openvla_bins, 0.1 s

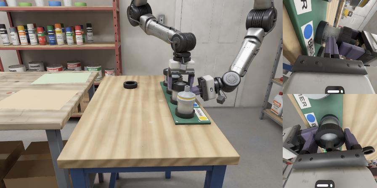R 163 -41 789, 0 93 38, -100 1 -3, 75. L 207 -7 805, -96 25 7, -26 -89 -37, 0. Base. Camera 1210, 0 -93 -37

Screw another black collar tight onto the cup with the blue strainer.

127 128 128 129 136 132 236 132 127 128 128 128 128 1 128 128 128
